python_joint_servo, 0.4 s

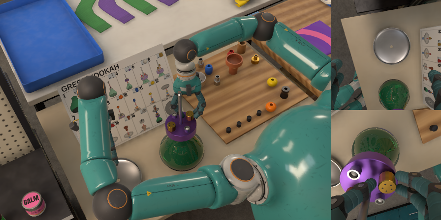R joints 131 30 -73 86 -66 89 28, 414 110 211, -20 12 -97, -53 -85 1, 28, tips 0 -23 146, 12 22 146, -12 21 146. L joints 131 103 -81 103 -70 103 10, 453 405 274, 1 0 -100, 93 -36 1, 126, tips 0 75 145, 12 -74 147, -12 -74 147. Torso joints 347. Base. Camera -228 661 1231, 53 -37 -76, -63 -78 -5
right.servo_j([2.280, 0.522, -1.270, 1.496, -1.143, 1.559, 0.493])
right.gripper.move(0.028)
right.move_thumb(0.000, -0.023, 0.146)
right.move_index(0.012, 0.022, 0.146)
right.move_middle(-0.012, 0.021, 0.146)
left.servo_j([2.295, 1.800, -1.417, 1.799, -1.229, 1.804, 0.171])
left.gripper.move(0.126)
left.move_thumb(0.000, 0.075, 0.145)
left.move_index(0.012, -0.074, 0.147)
left.move_middle(-0.012, -0.074, 0.147)
torso.move(0.347)
base.move(0.000, 0.000, 0.000)

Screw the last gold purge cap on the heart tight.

right.servo_j([2.280, 0.517, -1.270, 1.487, -1.141, 1.566, 0.473])
right.gripper.move(0.020)
right.move_thumb(0.000, -0.017, 0.145)
right.move_index(0.012, 0.018, 0.146)
right.move_middle(-0.012, 0.016, 0.146)
